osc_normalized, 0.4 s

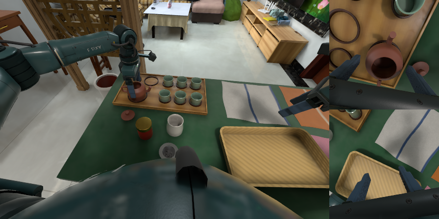R 409 -314 169, 24 24 -94, 70 -71 0, 65. L 547 203 69, 0 0 -100, -100 -8 0, 104. Base. Head 8 50. Camera 106 11 459, 64 9 -76, 14 -99 0

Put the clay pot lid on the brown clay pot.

[0.000, 0.000, 0.000, 0.000, 0.000, 0.000, -0.18, -0.140, 0.011, 0.237, 0.000, 0.000, 0.000, -0.90, 0.000, 0.000, 0.000, 0.000, 0.000]
